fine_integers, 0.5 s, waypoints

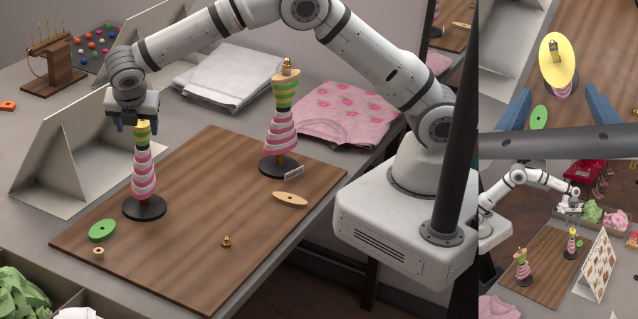R 562 403 265, 30 -37 -88, -79 -62 -1, 66. Camera -638 1394 1144, 57 -63 -52, -73 -69 4
56229,40258,26541,25660,-12512,6595,6593

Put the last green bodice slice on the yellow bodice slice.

57919,50450,8538,24045,-17455,3271,6993
